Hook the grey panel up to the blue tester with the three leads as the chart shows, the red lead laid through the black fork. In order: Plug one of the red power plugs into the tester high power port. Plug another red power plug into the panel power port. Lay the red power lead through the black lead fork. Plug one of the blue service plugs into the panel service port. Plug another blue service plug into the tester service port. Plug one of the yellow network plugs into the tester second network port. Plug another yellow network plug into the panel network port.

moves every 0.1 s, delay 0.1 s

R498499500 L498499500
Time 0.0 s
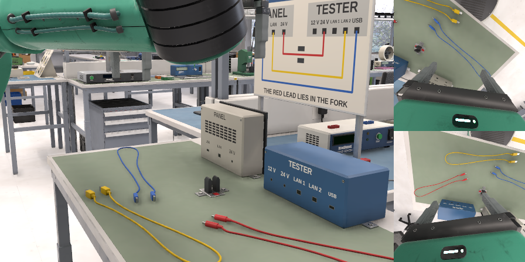C512 R517506448500600500426500567110e498490365 L458523531501600500426500567110e386485588

B501498496
B504492484
B508484469
B511476454
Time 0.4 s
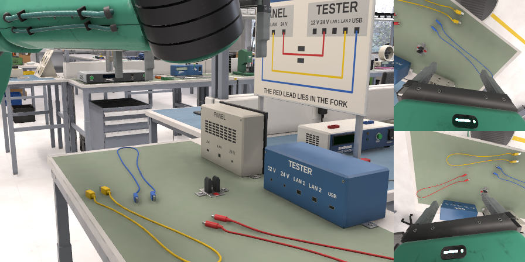C512 R519505440501600500429501570110e497490358 L464523526501600500429501570110e396485586

B514470442
B516466434
B516464430
B516463429
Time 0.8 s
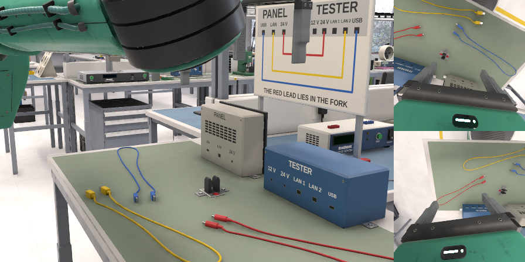C512 R529506405500600500443500582110e491489329 L492523499500600500443500582110e434485572

B516465432
B514469438
B512475449
B509481463
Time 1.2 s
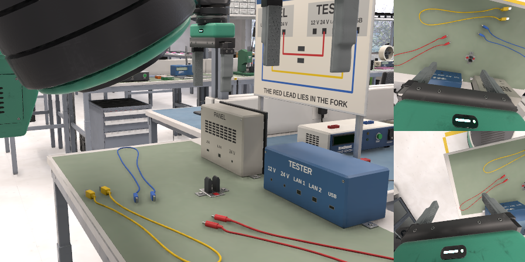C512 R531506367500600500460500592110e480490303 L513523467500600500460500592110e468485552

B505489479
hold
hold
hold
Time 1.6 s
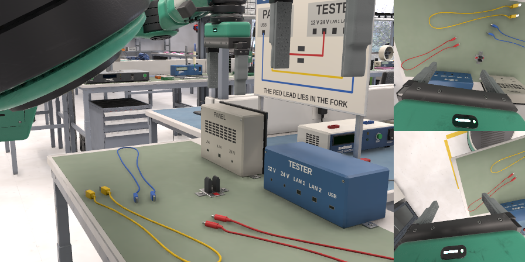C512 R530506363500600500462500593110e478490297 L514523464501600500462500593110e474485547

hold
hold
hold
hold
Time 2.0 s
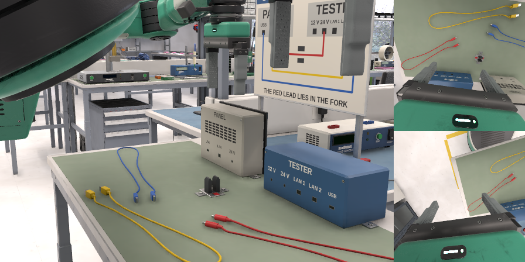C512 R530506363500600500463500593110e477490297 L515523463500600500462500593110e474485547

hold
hold
hold
hold
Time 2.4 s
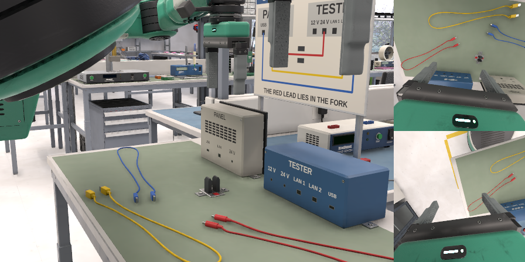C512 R530506363500600500462500593110e478490297 L514523464501600500462500593110e474485547

hold
L498500501499499500500
L498500502497497501500
L498501503495495501500e497512507
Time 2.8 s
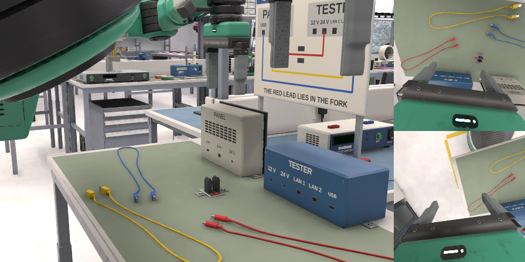C512 R530506363500600500462500593110e477490297 L514523464500600498461502592110e474486548

L498501504493494501500
L497502505492493502500e494520510
Re502503501 L497502507491491502500e492523512
L497503508489489503500e490526514
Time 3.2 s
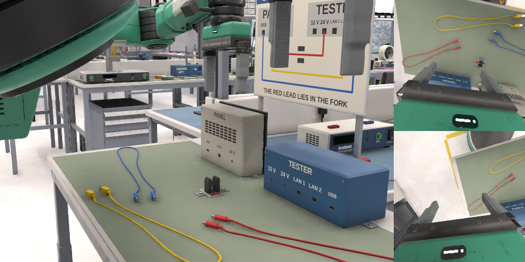C512 R530506363500600500462500593110e477489297 L514524466498599486451511586110e471494552

L498503510488487503500e487529516
L498504512487485504500e485531516
L497505516487484505500e481534518
L497506519486482506500e477536519
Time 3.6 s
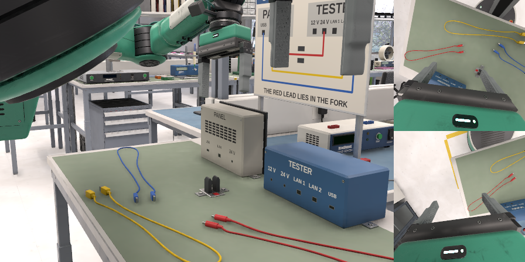C512 R530506363500600500462500593110e478490297 L514526471497595468433522571110e464507560

L497506523485480506500e473536520
L497507527485479507500e469538520
L496508531485478508500e466539518
L495509534485476508500e461538518
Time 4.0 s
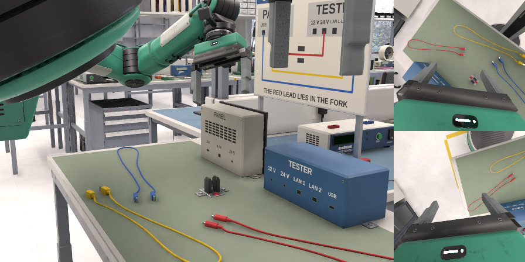C512 R530506363500600500462500593110e478490297 L513529482501585447413526541110e451523569

L493511538486475509500e457535518
L491513543487474510500e453533517
L489514546487473510500e449530516
L487514549488472511500e446527515
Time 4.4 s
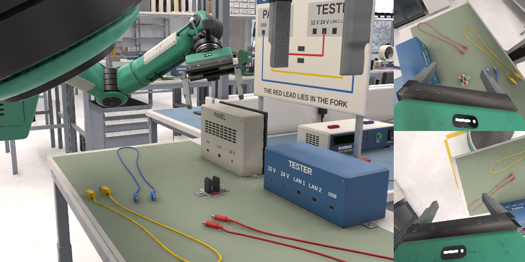C512 R530506363500600500462500593110e477490297 L510534500513573433401517499110e430537577

L483514551489472511500e443522513
L480515552490472511500e441517512
L476515554491472512500e440511511
L474513553492473512500e441506510
